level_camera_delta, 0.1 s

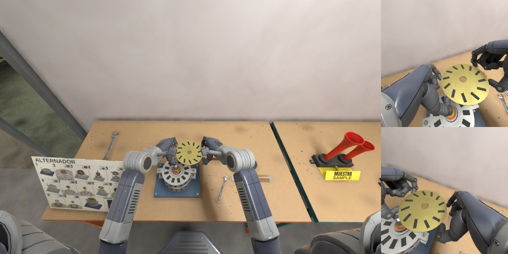R 51 603 351, -43 90 6, -1 -7 100, 30, tips 15 16 107, 16 78 107, 7 43 74, -10 40 66, -21 39 59. L -59 605 349, 45 89 7, 2 7 -100, 30, tips 15 -16 107, 16 -78 107, 7 -43 74, -10 -40 66, -22 -39 60. Base. Head 0 50. Camera 810, 0 77 64, 100 0 0

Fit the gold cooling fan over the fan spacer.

R464499480500500501501t505499499i500500500m500500500r500500500l500500500 L472499477500501500499t503501500i500501500m500500500r500500499l500500500 B500500500
